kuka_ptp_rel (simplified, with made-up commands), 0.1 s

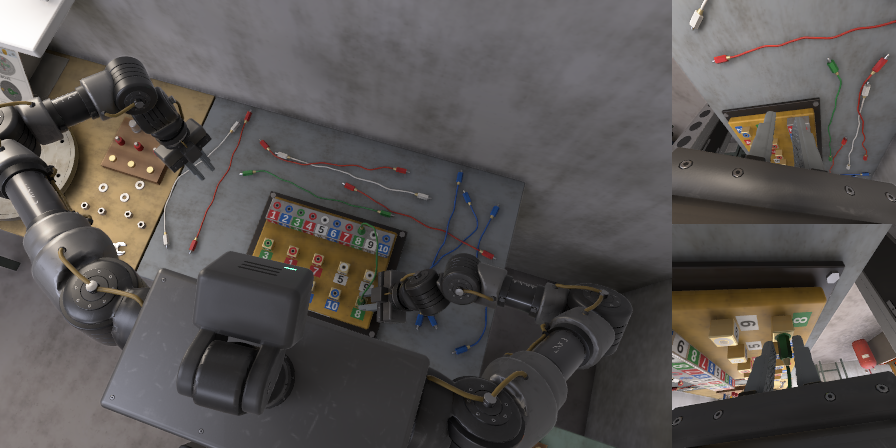R joints 50 38 -99 123 -40 -24 45, 255 -67 82, -15 58 -80, -97 -26 0, 21. L joints 79 64 -93 108 -73 8 18, 413 380 197, -13 -28 -95, 91 -42 0, 21. Torso joints 895. Base. Camera 83 -101 1238, 27 13 -95, 32 -95 -4

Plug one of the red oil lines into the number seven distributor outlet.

R: PTP_REL {A1 0.35, A2 0.42, A3 0.09, A4 0.49, A5 -0.25, A6 0.21, A7 0.30}
R: GRIP(28.1)
L: PTP_REL {A1 0.06, A2 -0.84, A3 -0.14, A4 0.13, A5 -0.34, A6 -1.22, A7 0.94}
L: GRIP(26.1)
